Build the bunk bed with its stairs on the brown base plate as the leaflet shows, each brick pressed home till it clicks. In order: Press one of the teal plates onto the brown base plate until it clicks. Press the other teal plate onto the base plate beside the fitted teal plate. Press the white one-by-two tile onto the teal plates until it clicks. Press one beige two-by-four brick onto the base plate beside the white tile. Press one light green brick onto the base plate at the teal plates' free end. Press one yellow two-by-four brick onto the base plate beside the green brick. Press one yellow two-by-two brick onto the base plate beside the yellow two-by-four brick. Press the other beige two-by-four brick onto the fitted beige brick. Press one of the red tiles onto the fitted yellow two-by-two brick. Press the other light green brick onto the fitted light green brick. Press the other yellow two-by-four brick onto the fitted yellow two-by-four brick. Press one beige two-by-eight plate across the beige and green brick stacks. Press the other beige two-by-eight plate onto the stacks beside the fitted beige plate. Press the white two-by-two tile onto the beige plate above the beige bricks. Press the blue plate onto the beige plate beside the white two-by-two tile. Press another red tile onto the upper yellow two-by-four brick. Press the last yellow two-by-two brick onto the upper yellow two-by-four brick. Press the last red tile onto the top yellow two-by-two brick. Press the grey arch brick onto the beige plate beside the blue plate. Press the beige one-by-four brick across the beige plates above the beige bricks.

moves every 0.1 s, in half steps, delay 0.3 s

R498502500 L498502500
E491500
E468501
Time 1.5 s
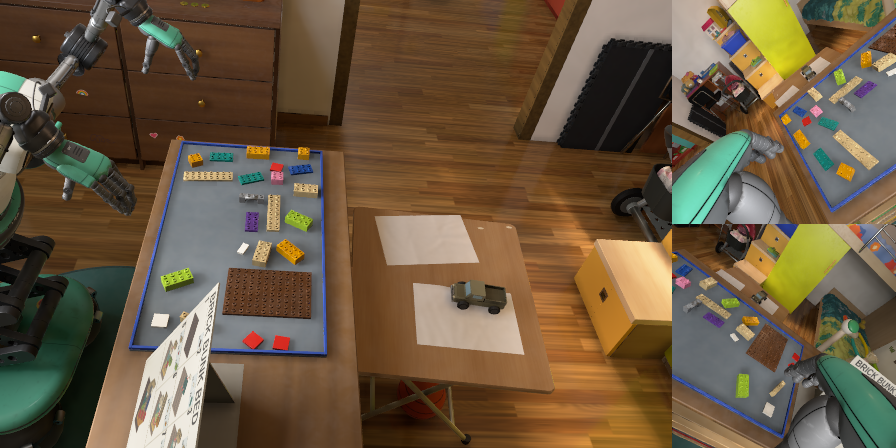C545 R411692447500600501600500499096t515488623i521606624m504606625r487607622l472604602e364693380 L420697568501600500400501502096t515512623i521394624m504394625r487393622l472396602e353712609

R500502500 L500502500 E435503
E401504
E373505
E357506
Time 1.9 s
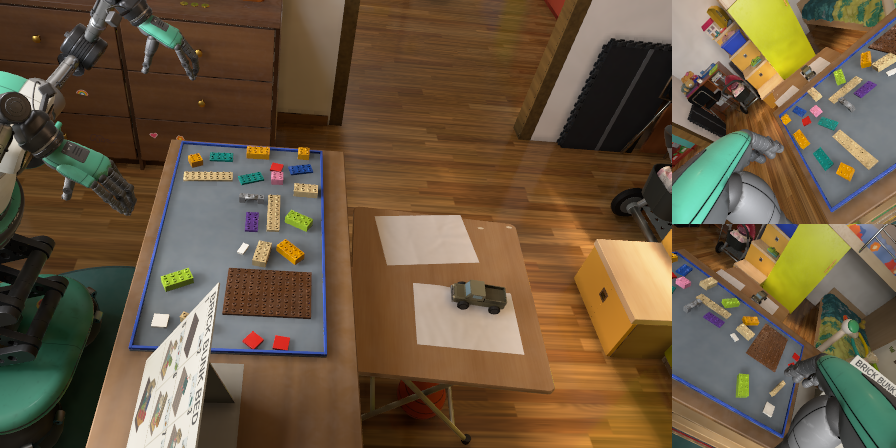C545 R411692447500600501600500499096t515488623i521606624m504606625r487607622l472604602e364693380 L420697568501600500400501502096t515512623i521394624m504394625r487393622l472396602e353712609

E356506
E369506
E394505
E430503
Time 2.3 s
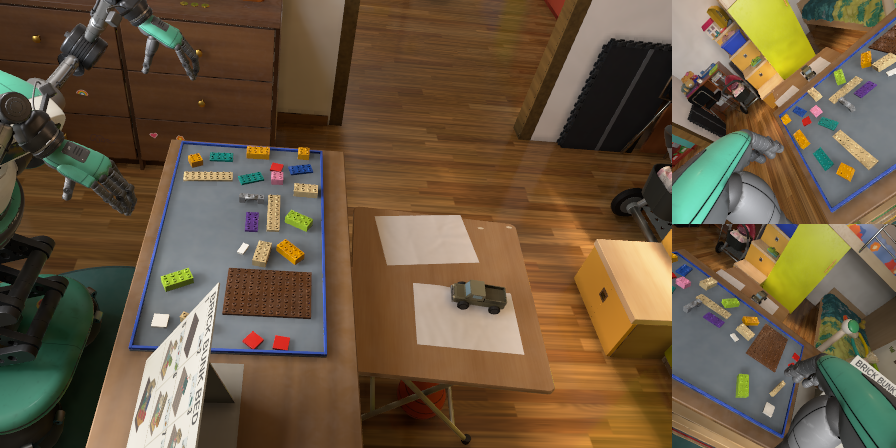C545 R411692447500600501600500499096t515488623i521606624m504606625r487607622l472604602e364693380 L420697568501600500400501502096t515512623i521394624m504394625r487393622l472396602e353712609

hold
hold
hold
hold
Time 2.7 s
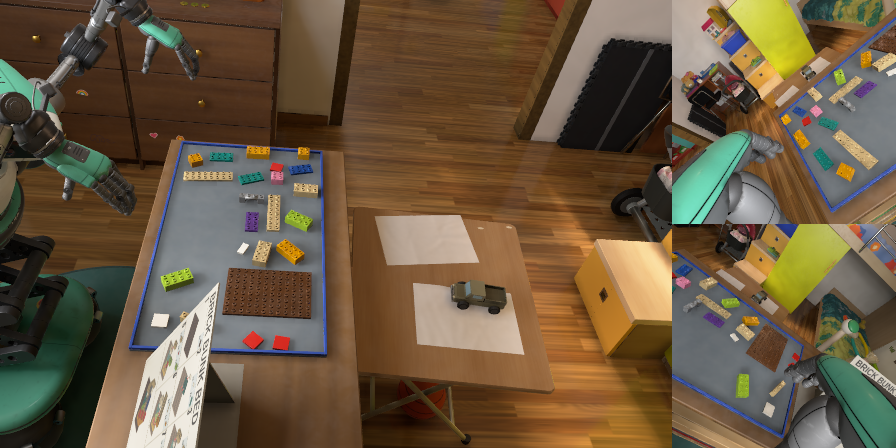C545 R411692447500600501600500499096t515488623i521606624m504606625r487607622l472604602e364693380 L420697568501600500400501502096t515512623i521394624m504394625r487393622l472396602e353712609

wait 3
E509501
E530503
E559505
E592508
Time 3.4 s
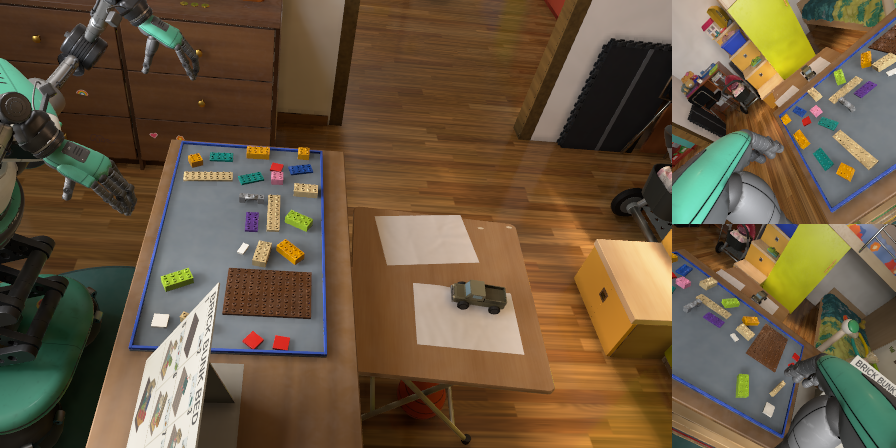C545 R411692447500600501600500499096t515488623i521606624m504606625r487607622l472604602e364693380 L420697568501600500400501502096t515512623i521394624m504394625r487393622l472396602e353712609

E621511
E644513
E659514
E664514
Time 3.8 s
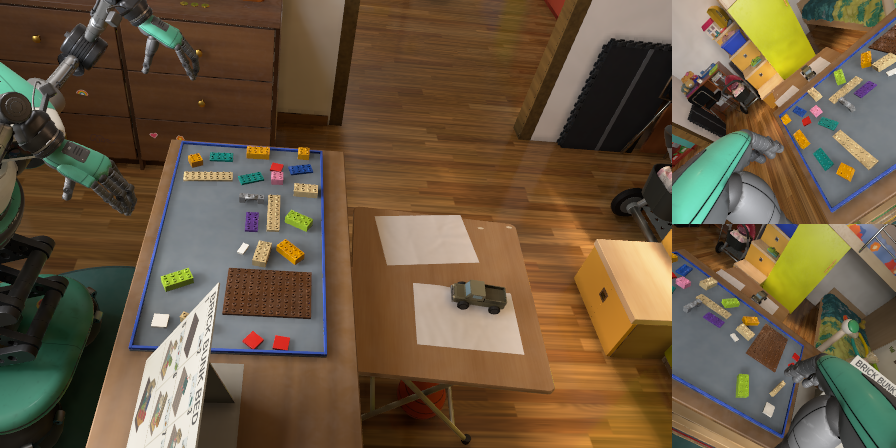C545 R411692447500600501600500499096t515488623i521606624m504606625r487607622l472604602e364693380 L420697568501600500400501502096t515512623i521394624m504394625r487393622l472396602e353712609

E660514
E647513
E625511
E596509
